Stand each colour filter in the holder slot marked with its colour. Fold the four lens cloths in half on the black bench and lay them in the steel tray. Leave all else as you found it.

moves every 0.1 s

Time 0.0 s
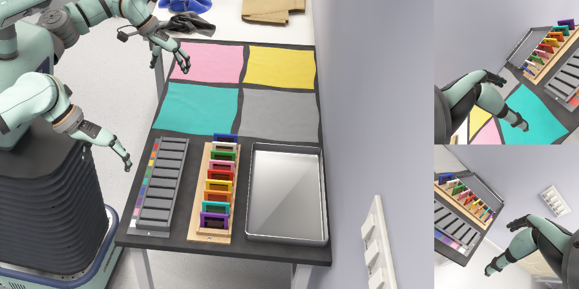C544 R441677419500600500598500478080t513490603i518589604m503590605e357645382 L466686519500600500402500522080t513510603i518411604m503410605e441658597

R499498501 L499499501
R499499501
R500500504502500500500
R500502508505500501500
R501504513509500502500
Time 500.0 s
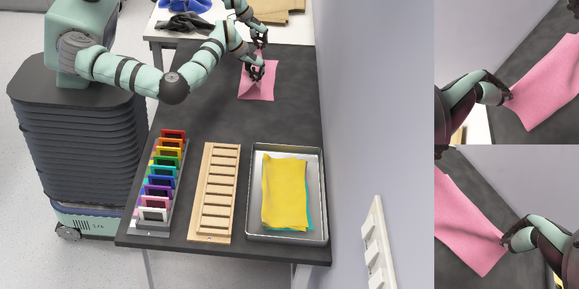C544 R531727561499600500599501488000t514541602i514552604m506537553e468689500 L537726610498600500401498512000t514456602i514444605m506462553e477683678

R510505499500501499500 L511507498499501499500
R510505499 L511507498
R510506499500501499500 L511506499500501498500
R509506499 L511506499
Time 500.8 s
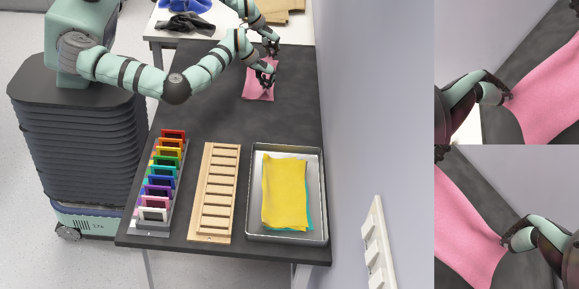C544 R540734560500600500599500485000t514541602i514552604m506537553e469693505 L548734609499600500401499514000t514456602i514444605m506462553e479689672

R497510500 L502510499
R495508501 L499509500
R495506500 L497507500
R497503500 L496504500
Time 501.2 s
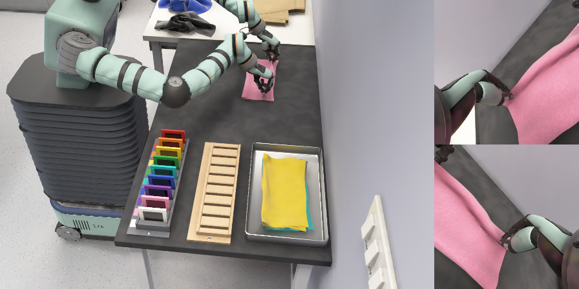C544 R538738560500600500599500486000t514541602i514552604m506537553e469696504 L548738609500600500401500515000t514456602i514444605m506462553e479692672

R498501500 L497502500
R498500500500501500500
hold
hold
R499497499
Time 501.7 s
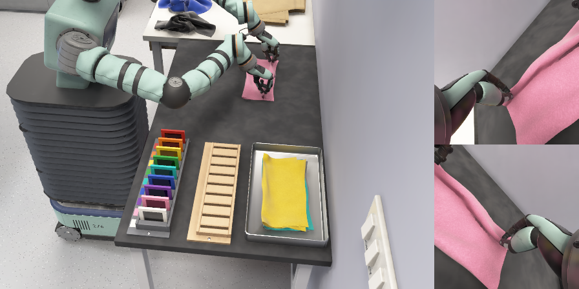C544 R538739561500600500599500485000t514541602i514552604m506537553e469696504 L547739609500600500401500515000t514456602i514444605m506462553e478692672

Rt501503499i501493498m500500502 L499497500t499504500i500504499m500501502
R499496500t500488502i500502500m500499506 L499496500t498517502i499498500m500500505
R499495500t499478502i499508501m500499507 L498495500t499523503i499494501m500501508
R498495500t499477502i499510502m500500504 L498494500t499522502m500500505
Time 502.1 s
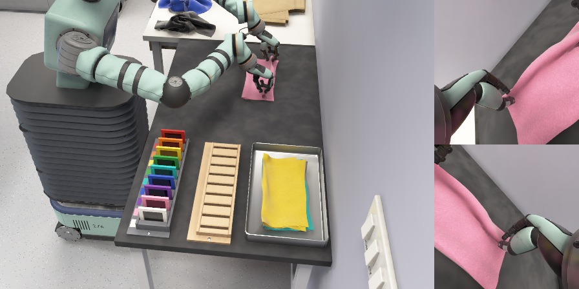C544 R538738560500600500599500485001t513531604i514554604m506536558e469696504 L547738609500600500401500515004t513469604i513443605m506463557e478692672

R498494500t499486501i499507501m500500502 L499493499
R499492500m500500503 L499492499m500501503
R499490499 L499490500
R499488499 L499489500
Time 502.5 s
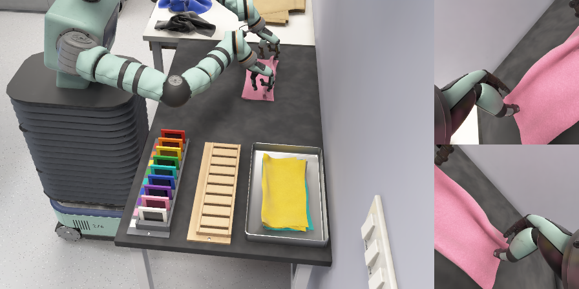C544 R538735560500600500599500485019t513517605i513561605m506536562e469695504 L547735609500600500401500515018t512482605i513439605m506464562e479691672

R498488500 L498488500
R498489500 L498489500
R499491500 L499491500e502494497
R499494500 L499494500
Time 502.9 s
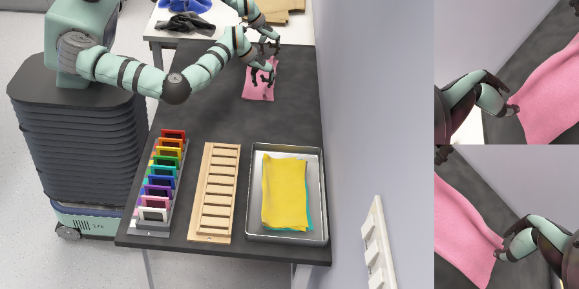C544 R538731560500600500599500485019t513517605i513561605m506536562e469693504 L547731609500600500401500515019t512483605i513439605m506464562e479688673

hold
hold
hold
R497499500 L497498500
R495499501 L495498500
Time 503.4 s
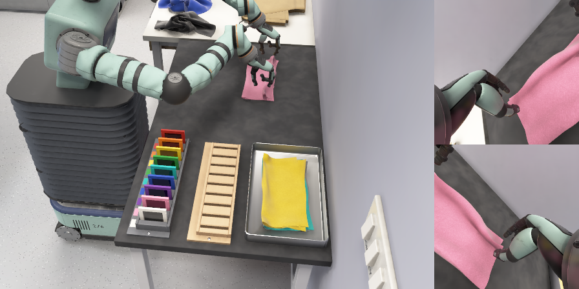C544 R538731560500600500599500485019t513517605i513561605m506536562e469692504 L547731609500600500401500515019t512483605i513439605m506464562e479687673

R492499501500499499500 L492499501500500499500
R490499501500499498500 L489499501500499499500
R486499501 L485499501500499498500
R484500501500499498500 L482500502
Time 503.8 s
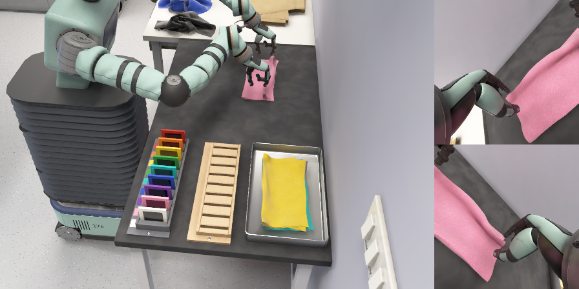C544 R534731561502600500599498486019t513517605i513561605m506536562e468693501 L543731609502600500401502514019t512483605i513439605m506464562e477687676

R483501502500499498500 L481500502500500498500
R483501502500499498500 L481500502500499498500
R484503502 L482502502500499499500
R486507501500500499500 L484505502500500499500
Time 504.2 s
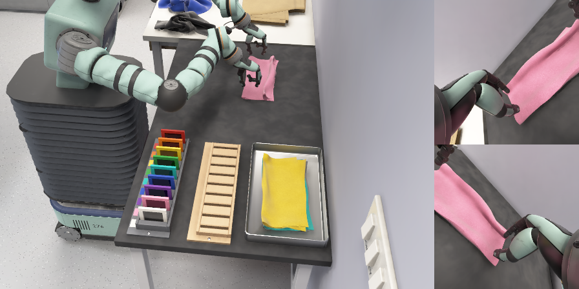C544 R527732562506600500599494487019t513517605i513561605m506536562e466695498 L535732610505600500401505513019t512483605i513439605m506464562e475688681

R490510501 L488510501
R494512500 L492513500
R496512500 L496512500500500500500
R498509500 L498509500
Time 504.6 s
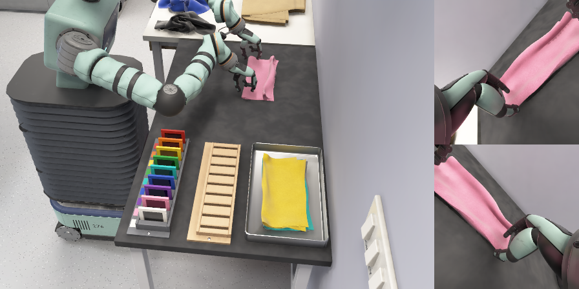C544 R524738562506600500599494487019t513517605i513561605m506536562e465698497 L532737611506600500401506513019t512483605i513439605m506464562e474691682

R499505500 L498506500
R499502500 L499503500
R499500500
L499499499
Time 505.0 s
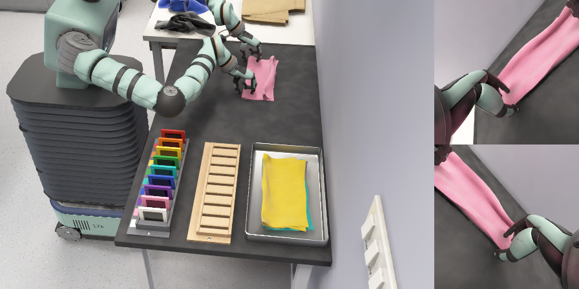C544 R524740562506600500599494487019t513517605i513561605m506536562e465699497 L532740611506600500401506513019t512483605i513439605m506464562e474692682

hold
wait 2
R498499500 L499499500
L499500500
R499499500
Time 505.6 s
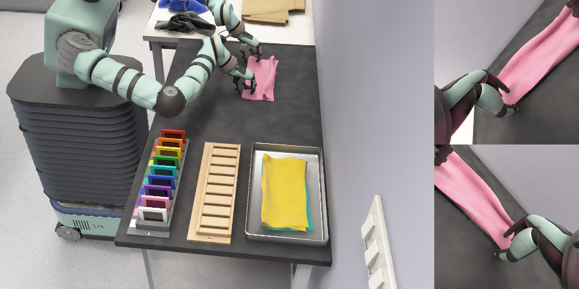C544 R524740562506600500599494487019t513517605i513561605m506536562e465699497 L532740611506600500401506513019t512483605i513439605m506464562e474693682

L499500500
R499500500 L499501500
hold
L499501500
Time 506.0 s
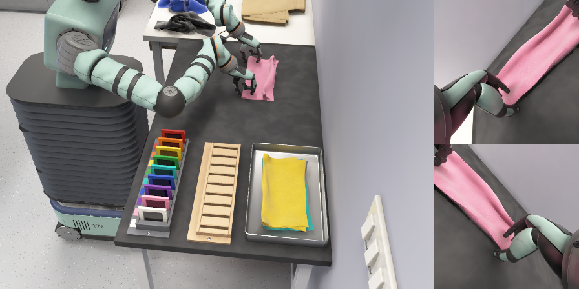C544 R524740562506600500599494487019t513517605i513561605m506536562e465700498 L532741611506600500401506513018t512483605i513439605m506464562e474693682

hold
Lt501500500
hold
Lt501501500
Rt500499500
Rt500503500i500497500 Lt501498500i500503500
Rt500505500i500495500 Lt501496500i500506500
